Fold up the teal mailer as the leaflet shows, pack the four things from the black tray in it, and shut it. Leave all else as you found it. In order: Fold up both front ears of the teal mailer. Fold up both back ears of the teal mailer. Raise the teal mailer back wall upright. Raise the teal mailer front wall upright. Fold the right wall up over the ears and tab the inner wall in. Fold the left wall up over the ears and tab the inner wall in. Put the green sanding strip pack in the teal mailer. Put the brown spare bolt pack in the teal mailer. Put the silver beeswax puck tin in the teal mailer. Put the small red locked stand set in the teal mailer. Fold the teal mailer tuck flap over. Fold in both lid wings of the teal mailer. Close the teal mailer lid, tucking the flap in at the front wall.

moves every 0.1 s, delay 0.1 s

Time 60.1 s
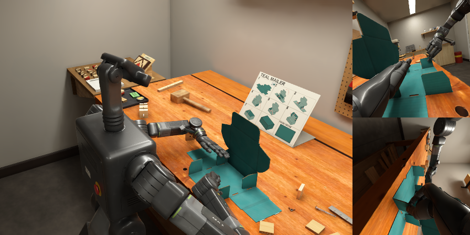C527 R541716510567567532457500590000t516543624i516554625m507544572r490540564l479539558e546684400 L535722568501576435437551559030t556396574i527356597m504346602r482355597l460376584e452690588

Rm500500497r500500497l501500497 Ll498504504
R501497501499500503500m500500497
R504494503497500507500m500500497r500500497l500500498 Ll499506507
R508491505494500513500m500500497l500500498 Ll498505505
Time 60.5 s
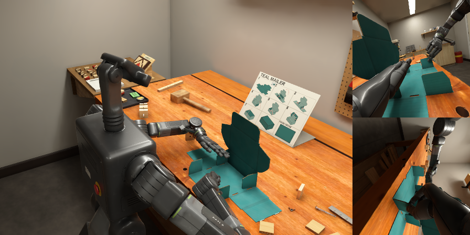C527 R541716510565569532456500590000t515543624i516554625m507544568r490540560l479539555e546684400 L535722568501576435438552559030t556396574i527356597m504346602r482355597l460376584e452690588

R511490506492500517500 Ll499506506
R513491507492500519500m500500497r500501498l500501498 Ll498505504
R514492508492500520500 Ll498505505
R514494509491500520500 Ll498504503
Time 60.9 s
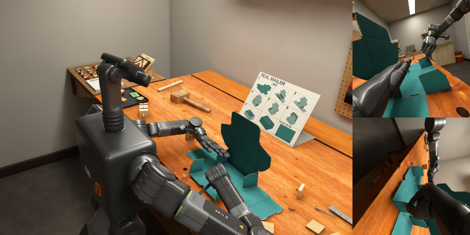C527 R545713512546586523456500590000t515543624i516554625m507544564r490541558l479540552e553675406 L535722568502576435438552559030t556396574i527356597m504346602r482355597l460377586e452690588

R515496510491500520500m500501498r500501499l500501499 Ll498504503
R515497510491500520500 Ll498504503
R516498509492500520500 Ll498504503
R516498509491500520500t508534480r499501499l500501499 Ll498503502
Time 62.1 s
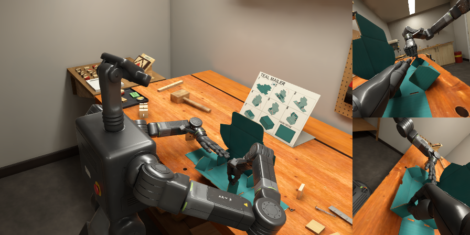C527 R555711519492600497456499590000t513544623i516555625m507545562r490542556l478542551e560669424 L535722568501576435438551559030t556396574i527356597m504346602r482355597l460374582e452690588

R503504501499497501500t510534480r500501500 Ll497501499
R509504503499491501500 Ll497501498
R513504504499489501500 Ll497500498
R515505504499493501500 Ll498501499
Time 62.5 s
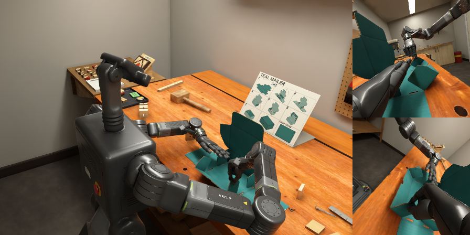C527 R557711520491600496449499586000t514544623i516555625m507545562r490543556l478542551e560669428 L534723568500576435437550559030t556396574i527356597m504346602r482355597l458373578e452690587

R517505504 Ll499503503
R519506503 Ll500506507
R521508503 Ll500504506
R520511505 Ll499503505
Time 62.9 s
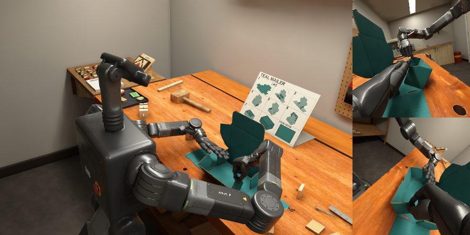C527 R563711521490599495447499585000t515544623i517555625m507545562r490543556l478542551e560668431 L534723568499576435437550559030t556396574i527356597m504346602r482355597l459375580e452690587

R518513506 Ll499503504
R516515507
R513515505 Ll499504505
R510514504 Ll499503505
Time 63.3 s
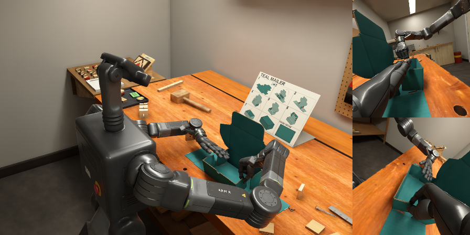C527 R569713524490599495447499585000t515544624i517555625m507545562r490543556l478542551e560669437 L534723568500576435437551559030t556396574i527356597m504346602r482355597l460376581e452690587

R506511502
Ll499504505
Ll498505506
Ll498505506
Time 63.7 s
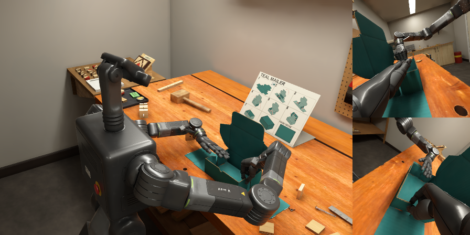C527 R571715526490599495447499585000t515544624i517555625m507545562r490543556l478542551e560669440 L535723568500576435437551559030t556396574i527356597m504346602r482355597l460376583e452690587

Ll498506507
L498505499500499503500l498504505
L500507497501496501500l498504505
L502508496503493499500l498504505
L504509495504491497500l498505506e482507503
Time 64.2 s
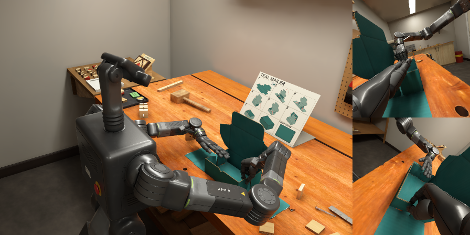C527 R571715526490599495447499585000t515544624i517555625m507545562r490543556l478542551e560669440 L535723568504577436437551558030t556396574i527356597m504346602r482355597l460376584e449692588

L504510495504491496500l498505505
L504511497505493494500l498505505
L505513501507497493500l498505505
L505512502508499492500l498504503
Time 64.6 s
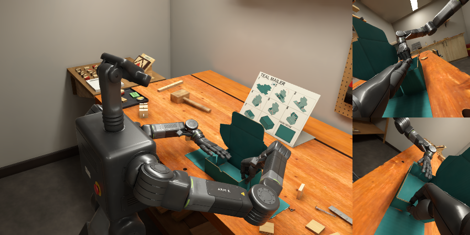C527 R571715526490599495447499585000t515544624i517555625m507545562r490543556l478542551e560669440 L538725567518580443436554555030t556396574i527356597m504346602r482355597l460378586e443694588

L505511502507500493500l498503503
L502509501
Rt508534481 L501506500501500500500l499502502
Lt499500501l499502502
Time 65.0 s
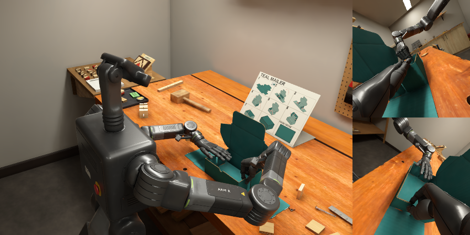C527 R571715526490599495447499585000t515544624i517555625m507545562r490543556l478542551e560669440 L540727568527583450442555560029t556396573i527356597m504346602r482355597l459378586e443695588

hold
Lt499501502
Rt507529485i506470483 Lt500501502l500502502
Rt503511496i502488495
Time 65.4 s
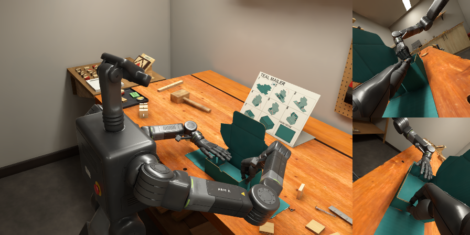C527 R571715526490599495447499585000t515543624i517554625m507545562r490543556l478542551e560669440 L540727568527583450442555560029t555396574i527356597m504346602r482355597l459378586e443695588

Rt500499500i500501500 Lt500501502
Rt500499500i500501500 Lt500501502l500501501
Rt500499500i500502500 Lt501502502
Rt501498500i500502500
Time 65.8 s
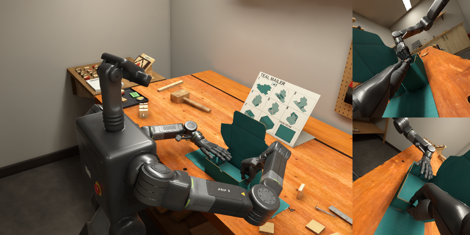C527 R571716526491599495447499585000t515541624i516556626m507545562r490543556l478542551e560669440 L540727569527583450441555560030t556396574i527356597m504346602r482355597l460378586e443695588

Rt500494500i499505500m500500501r500500501l500500501 Lt501502502l499501502
R500501499t500486499i498511499m500499505r500497503l500498504 Lt499501502
Rt500485500i499512500m500499504r500498506l500499503 Lt499501502
Ri499508500m500499507r500499504l500499504
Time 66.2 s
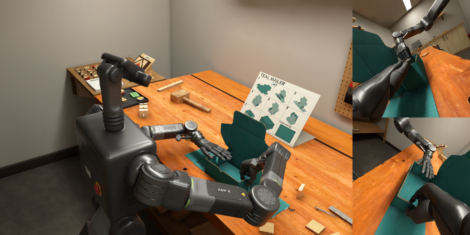C527 R571717525491599495447500585007t515532624i515564625m507544565r490541558l478541553e560670440 L540727568527582450441555560030t557397574i527356597m504346602r482355597l460376584e443695588

Rr500500503 Lt499500502l499502502
Rm499500506r500500502l501498504
Rm499500504r500500502
Rr500500502l501499503 Ll500503503
